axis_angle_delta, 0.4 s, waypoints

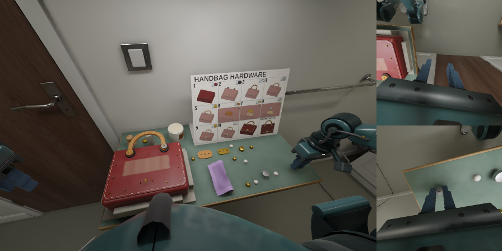R 298 -475 26, 0 -1 -100, -1 100 -1, 18. L 306 349 173, 1 1 -100, 16 99 1, 39. Base. Head -10 43. Camera 111 -15 482, 72 -13 -68, -18 -98 0

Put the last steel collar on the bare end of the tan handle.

right position: 3.0 14.8 5.0; rotation: -0.17 0.98 -0.13 0.1; gripper: 0.0
left position: 0.0 0.1 0.0
base: 0.0 0.0 0.0
